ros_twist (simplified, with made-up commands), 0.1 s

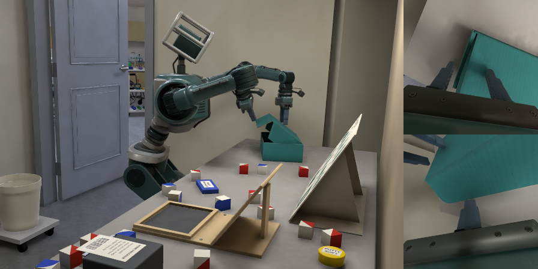R 364 52 924, 36 41 -84, -2 -90 -44, 0. L 510 145 902, 0 0 -100, 16 -99 0, 62. Base. Camera 351 -1867 1218, -12 97 -19, 99 12 3

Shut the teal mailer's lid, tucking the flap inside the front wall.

right_twist: {linear: {x: 0.093, y: 0.005, z: -0.085}, angular: {x: 0.03, y: -0.01, z: 0.06}}
right_gripper: {position: 0.000}
left_twist: {linear: {x: 0.000, y: 0.000, z: 0.000}, angular: {x: 0.00, y: 0.00, z: 0.00}}
left_gripper: {position: 0.062}
cmd_vel: {linear: {x: 0.000, y: 0.000}, angular: {z: 0.00}}
